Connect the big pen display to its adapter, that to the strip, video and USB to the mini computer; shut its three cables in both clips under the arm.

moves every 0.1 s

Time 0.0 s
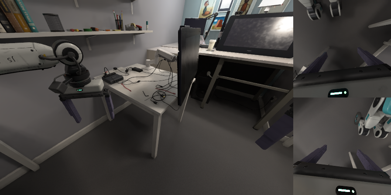C536 R598567287500600500401500484128e629504219 L444579321500600500401500484128e393510265 E491535

R500500500500500500496 L500500500500500500480
R491489504504498501500 L503500499
R478471510510495503480 L507501497500500500460
R469458514514492505500 L509502496
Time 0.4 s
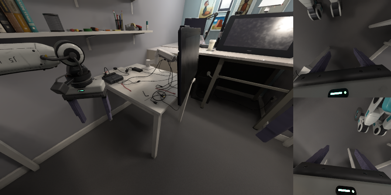C536 R592558290497599510402499479108e629505218 L446579320500600500401500484088e393510266 E491535

R465453516515491505483 L510502496500500500472
R463451517516491505500e496491503 L511502496
R462451517517491504483 L510502496500500500480
R462450517517491504500 L510502496
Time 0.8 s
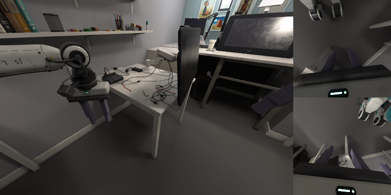C536 R576537297489594533406501466074e627501219 L450580318500600500401500484048e395510267 E491535

R463449518517491504488 L510502496500500500480
R463449518518492503500 L510502496
R462449517519492503500 L510502496
R463448516518492502500e485480496 L510502495
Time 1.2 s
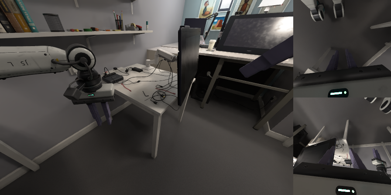C536 R559514305480582554411508455062e621492219 L455581316500600500401500484028e397510268 E491535

R464448517518492502500e484481499 L510502495
R466453515517493501500e490487507 L508501497
R472460513515495501500e493490508
R482473509510497501500
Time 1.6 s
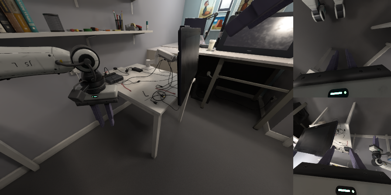C536 R546496310474567569415518451062e615485221 L457581315500600500401500484028e398510269 E491535

R492488503505498501500
hold
hold
hold
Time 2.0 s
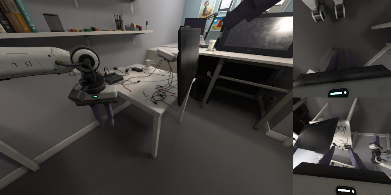C536 R545494311473565571416519450062e615484221 L457581315500600500401500484028e398510269 E491535

R500503500e499503500 L500503500e500502499
R500509501e499509500 L500509500e500508499
R500517501e499516501 L500517500e499516499
R500524500e501521501 L500523500e499522500
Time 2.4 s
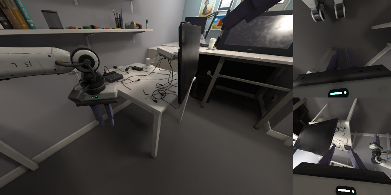C536 R545495311473566571416519450062e615483221 L457582315500600500401500484028e398508269 E491535

R500526500e502523500 L500526500e499523501
R500523500e501521500 L500523500e499521500
R500520500e500519500 L500520500e499520500
R500518500e500518500 L500518500e499519500
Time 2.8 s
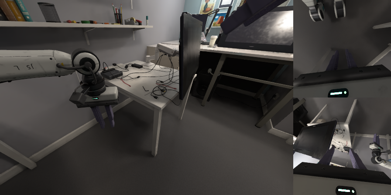C536 R545496311473565571416519450062e616484221 L457583315500600500401500484028e398509269 E491535

R500517500e499518501 L500517500e500518499
R500514500e497517501 L500514500e500517498
R500507500e497511500 L500507500e500510498
Re498503500
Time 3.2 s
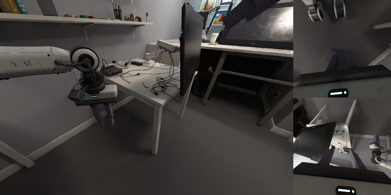C536 R545494311473565571416519450062e615484221 L457581315500600500401500484028e398509269 E491535

hold
hold
hold
hold
B500500504
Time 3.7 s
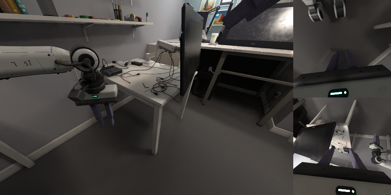C536 R545494311473566571416519450062e615484221 L457581315500600500401500484028e398509269 E491535

B501500512
B502500522
L499500500 B503500531
B504500539
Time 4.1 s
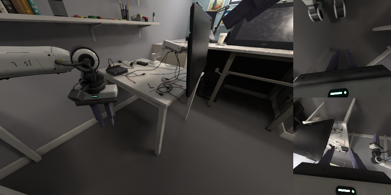C536 R545494311473565571416519450062e615484221 L457581315500600500401500484028e398509269 E491535

R499500500 B505500547
B505500554
B506501561
L499500499 B506501567
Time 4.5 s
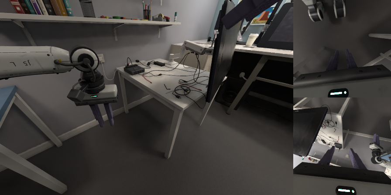C536 R545494311473565571416519450062e615484221 L457581315500600500401500484028e398509269 E491535

B507500571
B507500575
R500500500 B507501578
B507501580
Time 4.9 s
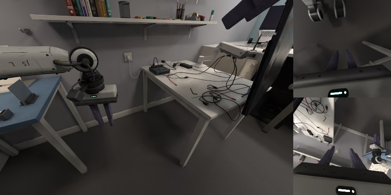C536 R545494311473566570416519450062e615484221 L457581315500600500401500484028e398509269 E491535

R499500500 B508500580
B508500579
B507501578
B507501576
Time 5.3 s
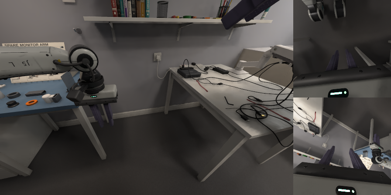C536 R544494311473566570416519450062e614484221 L457581315500600500401500484028e398509268 E491535

B507500572
B506500566
B506500561
L500500500 B505501555
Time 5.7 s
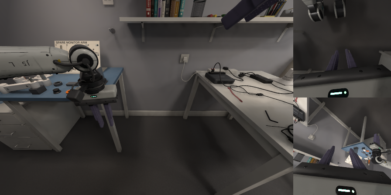C536 R544494311473566571416519450062e615484221 L457581315500600500401500484028e398509269 E491535

R501500500 B504501548
B504500539
L501500500 B503500531
B502500522
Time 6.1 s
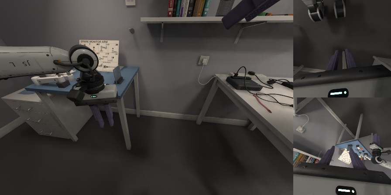C536 R545494311473566571416519450062e615484221 L457581315500600500401500484028e398509269 E491535

B501500513
R501500499 L501500500 B502500504
B506500495
B515500488
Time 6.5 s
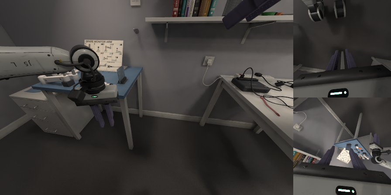C536 R545494311473565571416519450062e615484221 L457581315500600500401500484028e398509269 E491535

B525499481
B534499474
R501501501 L500500501 B542499467
B549498462
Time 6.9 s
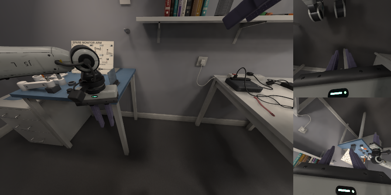C536 R545494311473565571416519450062e615485221 L457581315500600500401500484028e398509269 E491535

B555498457
B560498453
B564497450
B566496448
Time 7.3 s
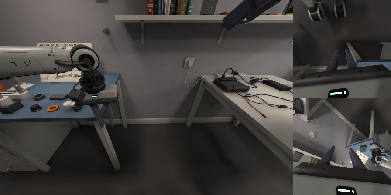C536 R545494311473565571416519450062e615485221 L457581315500600500401500484028e399509269 E491535

L501500501 B567496447
L501500500 B567497447
B566497448
B563497450
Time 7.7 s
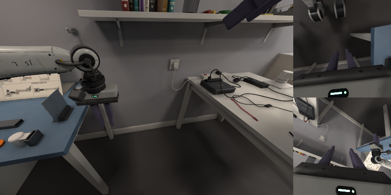C536 R545494311473565571416519450062e615485221 L458581315500600500401500484028e399509269 E491535

B559497454
B554498458
B547499463
B540499468
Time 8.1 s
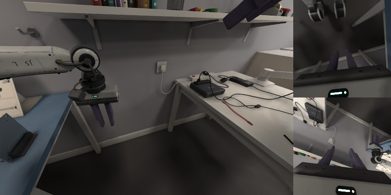C536 R545494311473566570416519450062e615484221 L457581315500600500401500484028e399509269 E491535

B532499475
B523499482
R499499499 L499500499 B514500489
B506500495
